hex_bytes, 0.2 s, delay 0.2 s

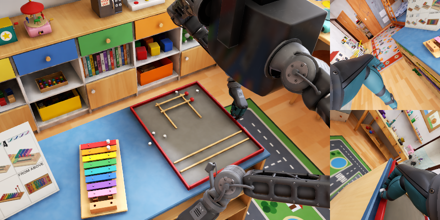R 335 1153 1115, -25 95 -18, 51 -3 -86, 2, tips 15 34 125, 16 60 127, 6 43 74, -10 40 66. L 75 932 444, 0 100 0, 86 0 50, 96, tips 15 12 123, 21 -106 124, 4 -106 125, -13 -107 122. Camera 1171, 1 71 71, 100 -1 0

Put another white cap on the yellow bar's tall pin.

78180171A80480080EFFF8068577DC8107AE7DA8008007F38008007EC800800800800800800000800800800800800800800800800800800800
